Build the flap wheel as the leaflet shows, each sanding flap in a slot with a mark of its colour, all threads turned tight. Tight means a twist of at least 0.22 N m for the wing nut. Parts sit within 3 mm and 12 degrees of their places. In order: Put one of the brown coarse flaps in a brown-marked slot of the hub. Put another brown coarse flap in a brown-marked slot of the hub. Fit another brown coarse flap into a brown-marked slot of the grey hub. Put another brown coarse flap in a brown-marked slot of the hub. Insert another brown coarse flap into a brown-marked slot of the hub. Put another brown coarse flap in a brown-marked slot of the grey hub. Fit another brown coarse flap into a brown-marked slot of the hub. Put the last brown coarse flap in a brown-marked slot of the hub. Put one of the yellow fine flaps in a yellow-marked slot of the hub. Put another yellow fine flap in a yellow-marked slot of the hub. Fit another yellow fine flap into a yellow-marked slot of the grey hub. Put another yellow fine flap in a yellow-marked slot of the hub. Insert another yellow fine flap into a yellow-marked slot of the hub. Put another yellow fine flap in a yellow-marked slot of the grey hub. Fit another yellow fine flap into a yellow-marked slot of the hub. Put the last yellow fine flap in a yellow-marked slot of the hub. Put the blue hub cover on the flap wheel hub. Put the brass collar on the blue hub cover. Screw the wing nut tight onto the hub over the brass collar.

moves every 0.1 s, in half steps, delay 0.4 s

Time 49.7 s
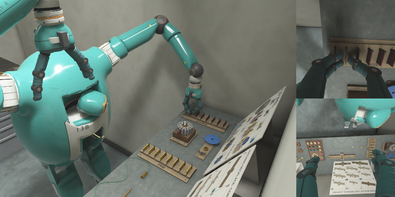C529 R444555373501600500561499579126t500425646i512574647m488574647e405534320 L554654491500600500578500438008t500513645i512488647m488488647e512548531

hold
Lt500496501i500506500m500506500
hold
Lt500496500i500506499m500506499
Lt500497499i500502499m500502499
L500486500t500487493i500510495m500510495
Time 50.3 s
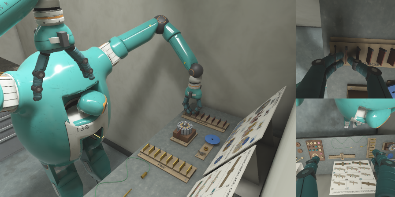C529 R444555373501600500561499579126t500425646i512574647m488574647e405534320 L554654491500600500578500438004t500511646i512490647m488491647e512548531

L500458498t500476486i500519490m500519490
L496434485500496500500t500469479i500526485m500526485
L490422465500486502500i500525486
L484420436500474502500
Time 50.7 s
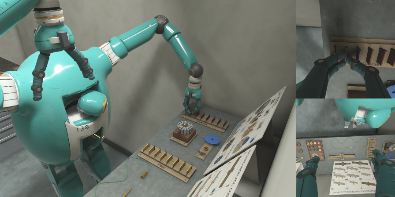C529 R444555373501600500561499579126t500425646i512574647m488574647e405534320 L554653491500600500578500438000t500509645i512493647m488493647e512548531

L477424407500464502500
L473444388502458504500t500471481
L471474386502454504500e528440399
L471494386502454504500e527454394
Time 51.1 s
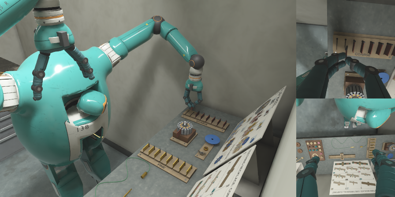C529 R444555373501600500561499579126t500425646i512574647m488574647e405534320 L551635481499600500586500449000t500507644i512494646m488494646e509548536

L471500388500454504500
L473500392500456502500e519480406
Re494494501 L474500400500460502500e514496417
L479516421502468504500e520516436
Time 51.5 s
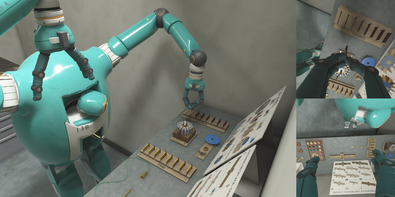C529 R444555373501600500561499579126t500425646i512574647m488574647e405534320 L545630459496600500597504476000t500507644i512494646m488494646e514537516

L485532442500476502500e518522452
L490542467500486502500e518528468
L498524486e509518489
L500512498e504508498
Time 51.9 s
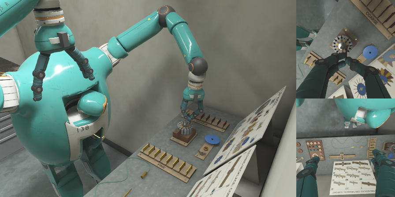C529 R443554373502600500561499579126t500425646i512574647m488574647e404533321 L540631438494600500600506504000t500507644i512494646m488494646e518535498

Le500500502
hold
hold
hold
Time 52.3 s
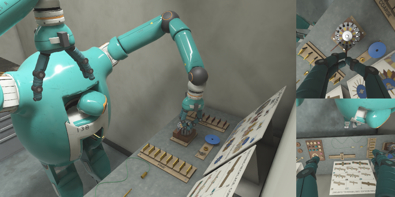C529 R444554373501600500561499579126t500425646i512574647m488574647e404533321 L539637433493600499599507511000t500507644i512494646m488494646e520539494

hold
L500502500
L500506500
L498508500
L498508500
L500508500
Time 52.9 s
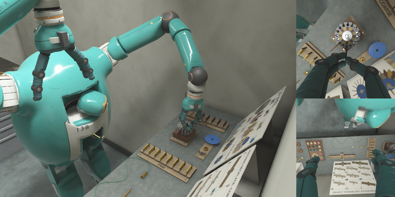C529 R444555373501600500561499579126t500425646i512574647m488574647e404533320 L539637434493600499599507510000t500507644i512494646m488494646e520539493

L500510500e505512505
L500512500
L502512500
L502512500
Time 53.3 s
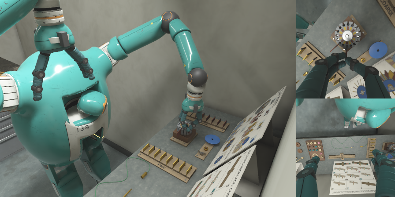C529 R444555373501600500561499579126t500425646i512574647m488574647e404533320 L538639433493600499599507510000t500507644i512494646m488494646e521540493

L500512500e504510502
L500512500e505514507
L500512500
L500512500
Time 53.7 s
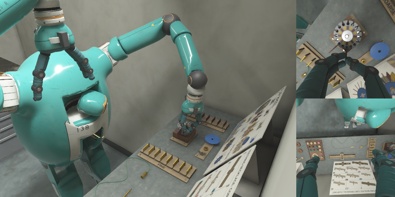C529 R444555373501600500561499579126t500425646i512574647m488574647e404533320 L538641433492600499599508510000t500507644i512494646m488494646e522542493

L500508500
L500504500
L500502500
hold
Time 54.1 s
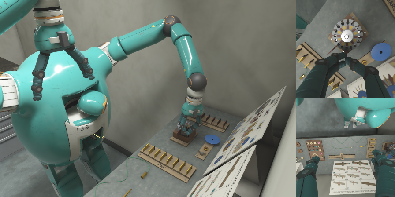C529 R444555373501600500561499579126t500425646i512574647m488574647e404533320 L538644433492600499599508510000t500507644i512494646m488494646e523544493

hold
Lt500480489i500517491m500517491
Lt500495498i500504498m500504498
Lt500501500i500499500m500499500
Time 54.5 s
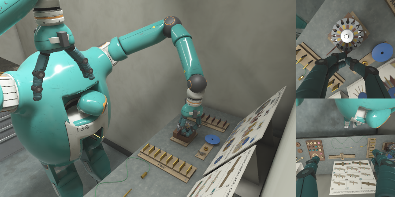C529 R444555373501600500561499579126t500425646i512574647m488574647e404533320 L538645433493600499599508510000t500507644i512494646m488494646e523544493

Lt500502500i500498500m500498500
Lt500503500i500497500m500497500
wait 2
Li500498500m500498500
L500494500t500501500m500498500
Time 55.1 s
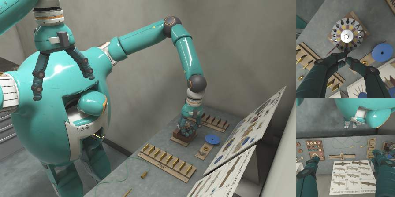C529 R444555373501600500561499579126t500425646i512574647m488574647e404533320 L538645433493600499599508510001t500510645i512492646m488492647e523544493

L500476500e498496516
L503458506498502500500t500501500i500499500
L511450527498510500500m500499500
L520456551498522500500t500501501
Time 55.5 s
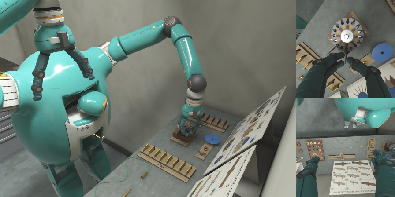C529 R444555373501600500561499579126t500425646i512574647m488574647e404533320 L538644433493600499599507510005t500512645i512489646m488489646e523544493

L531476578500534498500
L539494597500542496500e483502576
L540500606498544496500e477498576
L542500606498544498500
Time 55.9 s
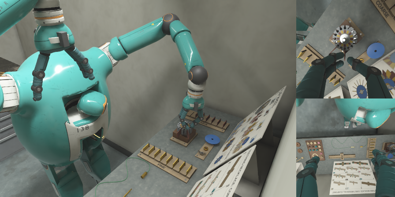C529 R444555373501600500561499579126t500425646i512574647m488574647e404533320 L542634441494600498600506499008t500513645i512488646m488488647e521542502

L542502604500546498500
L540510604500544496500
L537528595500540496500
L533548580500536496500e493512525
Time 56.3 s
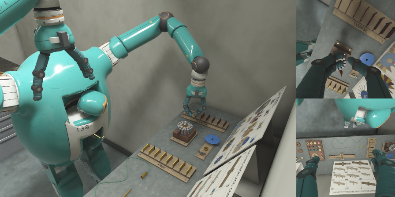C529 R444555373501600500561499579126t500425646i512574647m488574647e404533320 L550634461496600499596503471008t500513646i512488646m488488647e516542518

L525562561502528498500e502502498
L518562538500518498500e510498481
L508558519500508498500e516498472
L502544504e516494466
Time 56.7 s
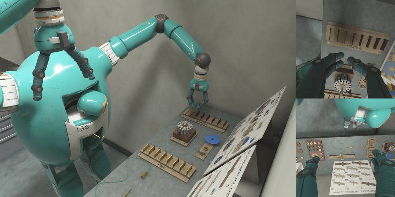C529 R444555373501600500561499579126t500425646i512574647m488574647e404533320 L558641483499600500582500442008t500513646i512488646m488488647e512547529

L500530500e514498471
L500516498e509496479
L500508500500500500500e503498490
hold
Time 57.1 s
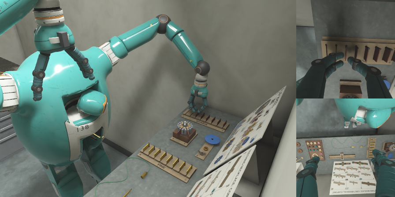C529 R444555373501600500561499579126t500425646i512574647m488574647e404534320 L560652486500600500578500438008t500513646i512488646m488488647e515546524

hold
hold
hold
Lt500494500i500505500m500505500
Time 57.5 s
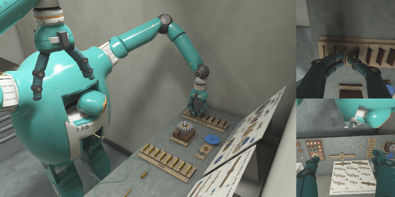C529 R444555373501600500561499579126t500425646i512574647m488574647e404533321 L560654486500600500578500438008t500513646i512488646m488488647e516546521

hold
Lt500494500i500505500m500505500
Lt500498500i500505500m500505500
Lt500490495i500507497m500507497
Lt500478487i500516492m500516492
Lt500468478i500524486m500524486
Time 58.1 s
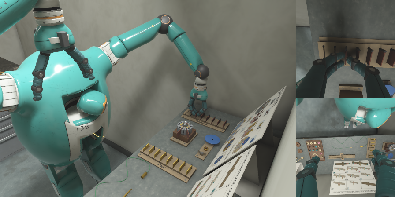C529 R444555373501600500561499579126t500425646i512574647m488574647e404533321 L560654486500600500578500438001t500509646i512491647m488491647e516546521

Lt500469478i500524486m500524486
L500492500t500469478i500525485m500525485
L500466500t500469479m500525486
L499440494500494500500
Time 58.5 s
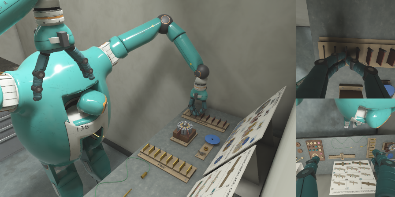C529 R444555373501600500561499579126t500425646i512574647m488574647e404533321 L560654486500600500578500438000t500507645i512493646m488493646e516546521

L493424475500478500500
L487426454500458502500
L482442429498434502500
L478464413498418504500
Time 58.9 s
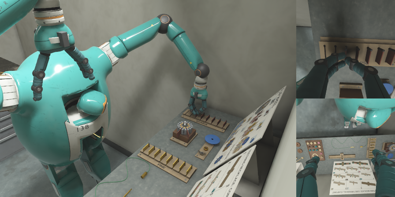C529 R444555373501600500561499579126t500425646i512574647m488574647e404533321 L560649486500600500579500438000t500506645i512493646m488493646e514544525

L477482407498410504500e515466427
L477494405498408504500e516472421
L477500407499408506500e519486430
L477500409499410506500e517498440
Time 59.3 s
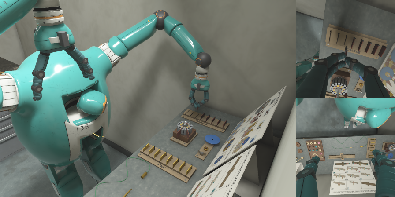C529 R444555373501600500561499579126t500425646i512574647m488574647e404533321 L557635474499600498596500471000t500506645i512493646m488493646e513538521

L480502417499418506500e514508453
L483500427498430504500e509504457
L486506446500446504500e508506465
L490512465500464502500e509512477
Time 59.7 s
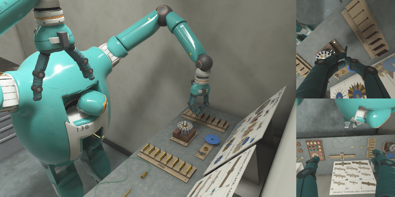C529 R444555373501600500561499579126t500425646i512574647m488574647e405534320 L551634452496600496590505544000t500506645i512493646m488493646e517535505

L496522485
L503508494498496500500
hold
hold
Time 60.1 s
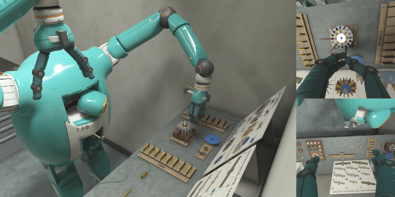C529 R443554373501600500561499579126t500425646i512574647m488574647e404534320 L548635440495600494566508575000t500506645i512493646m488493646e519537497

hold
hold
hold
L500502500
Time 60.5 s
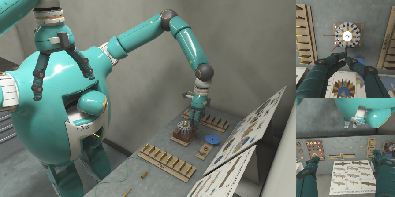C529 R444555373501600500561499579126t500425646i512574647m488574647e404533321 L548637439495600494563508577000t500506645i512493646m488493646e519538497

L500504500
L500508500
L500508500
L500508500
L500510500
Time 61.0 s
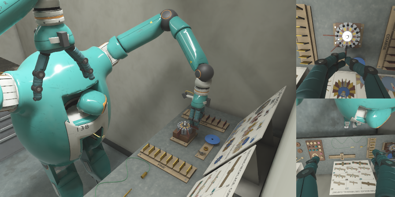C529 R444555373501600500561499579126t500425646i512574647m488574647e404533321 L548637439495600494563508577000t500506645i512493646m488493646e519538497

L500512500
L500512500t500470480i500526485m500525485
L500510500
L500510500
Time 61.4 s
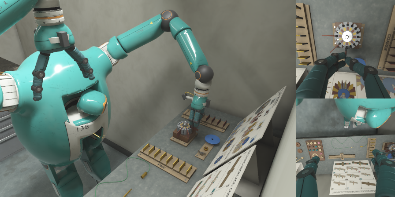C529 R444555373501600500561499579126t500425646i512574647m488574647e404533321 L548640439495600494563508577000t500506645i512493646m488493646e520538496

L500512500
L500512500
L500512500
L500512500
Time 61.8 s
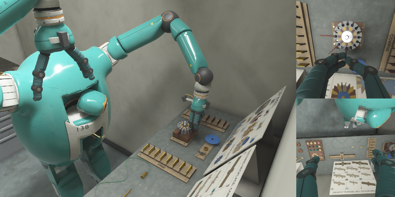C529 R444555373501600500561499579126t500425646i512574647m488574647e404533321 L548642439495600494563508577000t500506645i512494646m488493646e520539495

hold
hold
hold
Lt500481489i500516491m500516492
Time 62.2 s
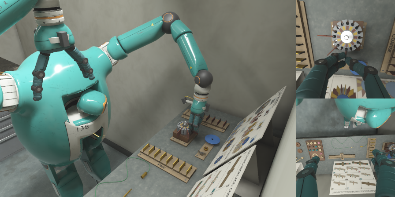C529 R444555373501600500561499579126t500425646i512574647m488574647e404533321 L548644439494600494563508577000t500506645i512494646m488494646e521540494

Lt500497499i500503499m500503499
Lt500501500i500499500m500499500
Lt500502500i500498500m500498500
Lt500503500i500497500m500497500
Lt500502499m500497499
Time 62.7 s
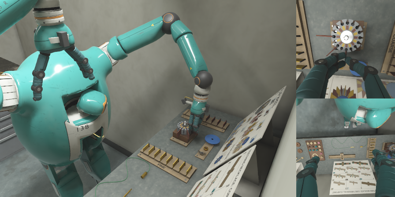C529 R444555373501600500561499579126t500425646i512574647m488574647e404533321 L548645439495600494563508577000t500507645i512493646m488493646e521540494

Li500498500
Lt500502500i500498500m500498500
L500492500
L500474500t500502501e496492516
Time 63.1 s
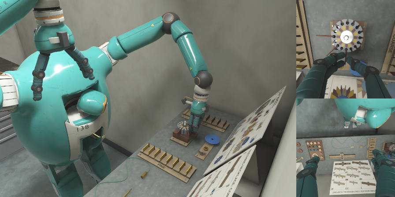C529 R444555373501600500561499579126t500425646i512574647m488574647e404533321 L548645439495600494563508577004t500511645i512490647m488490646e521540494

L503462506500506500500
L509472523500524498500
L519484543500546496500
L526496566500568496500
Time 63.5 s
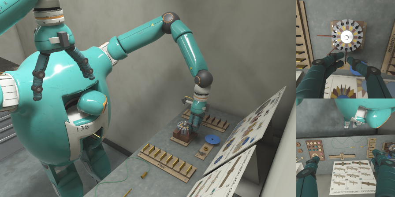C529 R444555373501600500561499579126t500425646i512574647m488574647e404533320 L548642439495600493563508577007t500512645i512488647m488488646e521539495

L533500580500584496500
L534502587501590494500
L534500587501592494500
L534500585502592496500
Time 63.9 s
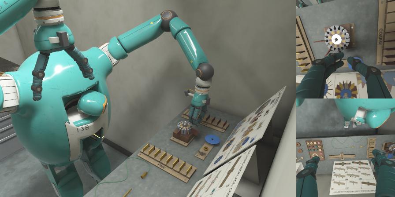C529 R444555373501600500561499579126t500425646i512574647m488574647e404534320 L552638447496600495584506554008t500513646i512488647m488488646e520540504

L535504581502588496500e490506535
L531512574502582496500e491504525
L527522562502570498500e497504512
L518546549504552498500e507508493
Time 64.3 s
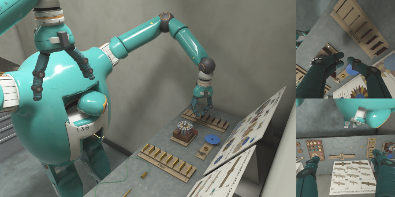C529 R444555373501600500561499579126t500425646i512574647m488574647e404534320 L559638466498600497599502490008t500513646i512488647m488488646e517544517

L513558530502534498500e513508479
L507554513e516508470
L502542502
L500528500
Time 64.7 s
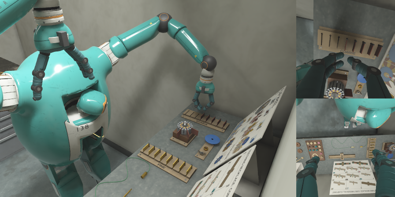C529 R444555373501600501561499579126t500425646i512574647m488574647e404533320 L565643480500600500582500443008t500513646i512488647m488488646e516545520

L498520502
L500508498500500500500
L500502498
hold
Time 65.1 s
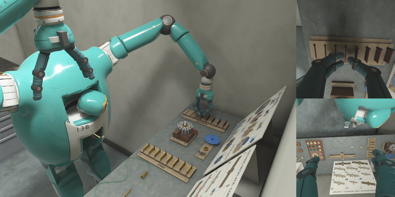C529 R444555373501600500561499579126t500425646i512574647m488574647e404533320 L566653481500600500578500438008t500513646i512488647m488488646e519546515

hold
hold
Lt500495500i500505500m500504500
hold
Lt500494500i500505500m500504500
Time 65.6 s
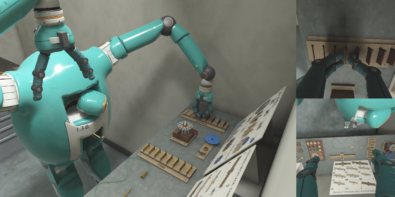C529 R444555373501600500561499579126t500425646i512574647m488574647e404533320 L566654481500600500578500438008t500513646i512488647m488488646e520547514

Lt500496500i500505500m500504500
Lt500496498i500503498m500502499
Lt500484491i500513493m500512494
Lt500473482i500521488m500520489
Lt500469478i500526485m500524486
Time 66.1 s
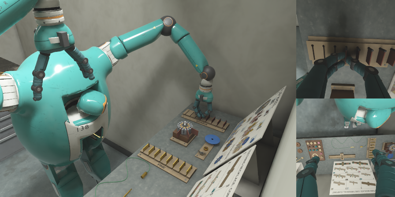C529 R444555373501600500561499579126t500425646i512574647m488574647e404533320 L566654481500600500578500438000t500508646i512492647m488491647e520547514

L500488500t500470479
L500462500t500471480
L493438495500504500500
L476424481502512500500
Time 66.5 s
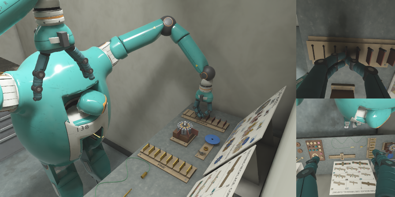C529 R444555373501600500561499579126t500425646i512574647m488574647e404533320 L566654481500600500578500438000t500506644i512493646m488493646e520547514

L456426462502524500500
L434446444504534502500
L420468432506542503500e493482495
L416486425506546503500
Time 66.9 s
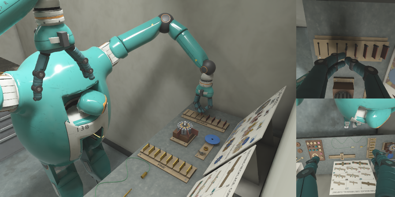C529 R444555373501600500561499579126t500425646i512574647m488574647e404533320 L562640479500600501574500433000t500506644i512493646m488493646e516542520

L416496427504546502500
L416498427503546504500
L418500432503544504500
L423500436503540504500e508486447
